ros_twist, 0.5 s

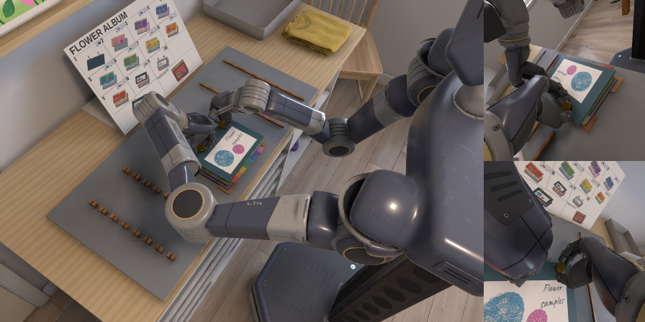R 538 -62 86, 1 1 -100, 91 -41 0, 21, tips 14 27 125, 24 63 125, 6 62 125, -11 43 56, -22 41 51. L 536 50 85, 0 0 -100, 43 90 0, 20, tips 14 -28 124, 24 -63 125, 6 -64 126, -10 -43 56, -22 -42 51. Base. Camera 162 547 941, 24 -51 -83, -85 -53 7

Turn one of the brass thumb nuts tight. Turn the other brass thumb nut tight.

right_twist: {linear: {x: 0.000, y: 0.000, z: 0.000}, angular: {x: -0.01, y: 0.00, z: 0.83}}
right_gripper: {position: 0.034}
right_thumb: {thumb_x: -0.001, thumb_y: -0.014, thumb_z: 0.001}
right_index: {index_x: 0.000, index_y: 0.012, index_z: 0.000}
right_middle: {middle_x: 0.000, middle_y: 0.015, middle_z: 0.000}
right_ring: {ring_x: 0.002, ring_y: -0.006, ring_z: 0.011}
right_little: {little_x: 0.000, little_y: -0.003, little_z: 0.009}
left_twist: {linear: {x: 0.000, y: 0.001, z: 0.000}, angular: {x: 0.01, y: 0.00, z: 0.83}}
left_gripper: {position: 0.035}
left_thumb: {thumb_x: 0.001, thumb_y: 0.011, thumb_z: 0.000}
left_index: {index_x: 0.000, index_y: -0.016, index_z: 0.000}
left_middle: {middle_x: 0.000, middle_y: -0.016, middle_z: -0.002}
left_ring: {ring_x: 0.001, ring_y: 0.002, ring_z: 0.009}
left_little: {little_x: 0.000, little_y: 0.004, little_z: 0.010}
cmd_vel: {linear: {x: 0.000, y: 0.000}, angular: {z: 0.000}}
